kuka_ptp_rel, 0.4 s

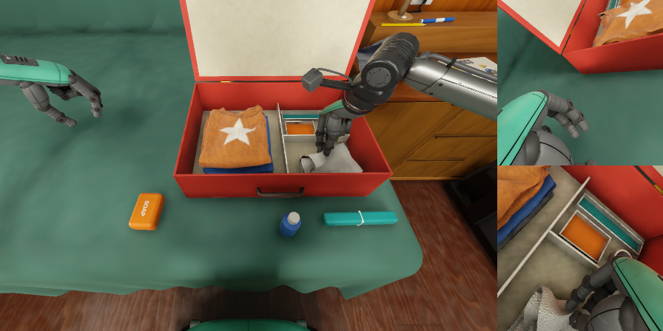R joints 102 53 -77 104 70 -84 51, 589 -185 68, -39 0 -92, 92 0 -39, 0, tips 13 39 124, 24 51 125, 0 56 125, -10 43 56, -22 42 51. L joints 85 75 -49 94 102 -68 -34, 618 359 148, 0 0 -100, -69 73 0, 34, tips 15 -23 125, 24 -71 125, 7 -72 126, -10 -40 66, -22 -39 59. Torso joints 21. Base. Head 0 27. Camera 295 0 435, 56 0 -83, 0 -100 0

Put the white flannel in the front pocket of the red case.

R: PTP_REL {A1 0.66, A2 -0.11, A3 -1.53, A4 -0.48, A5 -0.15, A6 1.33, A7 0.12}
R: GRIP(0.4)
L: PTP_REL {A1 -0.11, A2 -0.06, A3 -0.08, A4 -0.08, A5 -0.03, A6 0.10, A7 -0.07}
L: GRIP(33.7)
